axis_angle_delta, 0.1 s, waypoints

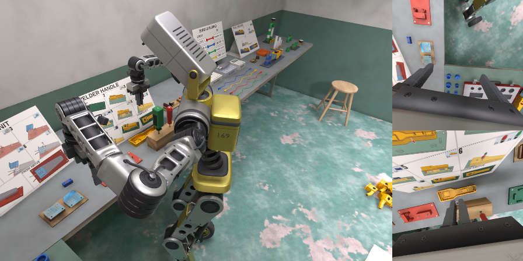R 355 -269 202, 0 0 -100, -52 -85 0, 7. L 339 330 316, 0 0 -100, -77 64 0, 110. Base. Camera -3 846 883, 4 -80 -59, -99 -9 6

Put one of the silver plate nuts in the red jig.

right position: 1.2 8.2 -2.0; rotation: 0.00 0.00 1.00 12.8; gripper: 0.4
left position: 0.0 0.0 -0.1; rotation: 0.85 0.40 -0.35 0.3
base: 0.0 0.0 0.0
